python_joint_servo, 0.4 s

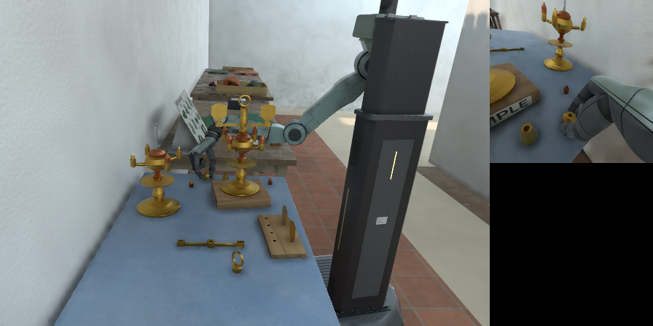R joints -68 36 64 42 -84 -34, 155 648 22, -39 -12 -91, -37 93 3, 14, tips 19 32 149, 21 78 150, 8 52 85, -14 48 76. Torso joints 569. Base. Camera -1229 832 602, 91 -23 -35, -23 -97 5
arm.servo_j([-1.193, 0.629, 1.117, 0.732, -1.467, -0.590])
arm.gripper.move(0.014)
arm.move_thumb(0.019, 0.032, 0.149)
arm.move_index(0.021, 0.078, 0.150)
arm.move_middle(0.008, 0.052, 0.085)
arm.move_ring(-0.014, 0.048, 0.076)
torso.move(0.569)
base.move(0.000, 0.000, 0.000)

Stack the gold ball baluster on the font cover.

arm.servo_j([-1.209, 0.642, 1.166, 0.721, -1.497, -0.531])
arm.gripper.move(0.000)
arm.move_thumb(0.021, 0.049, 0.145)
arm.move_index(0.023, 0.063, 0.146)
arm.move_middle(0.008, 0.053, 0.079)
arm.move_ring(-0.014, 0.049, 0.070)
base.move(0.000, 0.000, -0.001)
